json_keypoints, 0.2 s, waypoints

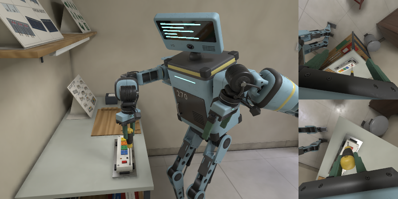R 517 58 219, 0 1 -100, 97 26 0, 31. L 340 401 363, 5 -25 -97, 98 18 0, 110. Base. Camera 881 819 715, -49 -79 -35, -85 52 2
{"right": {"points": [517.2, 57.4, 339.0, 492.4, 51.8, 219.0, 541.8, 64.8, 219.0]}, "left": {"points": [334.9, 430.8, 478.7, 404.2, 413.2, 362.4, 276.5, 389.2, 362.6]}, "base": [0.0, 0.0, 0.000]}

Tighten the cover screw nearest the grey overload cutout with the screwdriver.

{"right": {"points": [517.0, 57.4, 338.0, 496.0, 56.9, 218.0, 538.1, 59.7, 218.0]}, "left": {"points": [335.3, 430.7, 478.7, 404.7, 413.1, 362.5, 276.9, 389.1, 362.6]}}
